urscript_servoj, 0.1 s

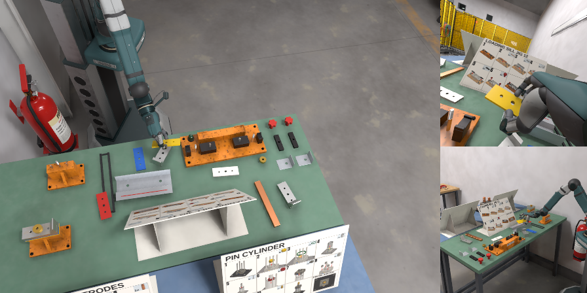R joints 49 27 118 -29 26, 490 -444 133, 51 -18 -84, 30 -88 37, 22, tips 17 21 107, 17 71 108, 6 45 63. Torso joints 612. Base. Camera 798 -1049 1259, -8 50 -86, 96 27 7
servoj([0.8470, 0.4724, 2.0679, -0.5083, 0.4572])
rq_move(197)
set_thumb([0.017, 0.021, 0.107])
set_index([0.017, 0.071, 0.108])
set_middle([0.006, 0.045, 0.063])
set_torso([0.612])
set_base([0.000, 0.000, 0.0000])

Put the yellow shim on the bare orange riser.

servoj([0.8452, 0.4750, 2.0642, -0.5059, 0.4564])
rq_move(238)
set_thumb([0.018, 0.038, 0.101])
set_index([0.020, 0.055, 0.101])
set_base([-0.036, 0.000, 0.0008])
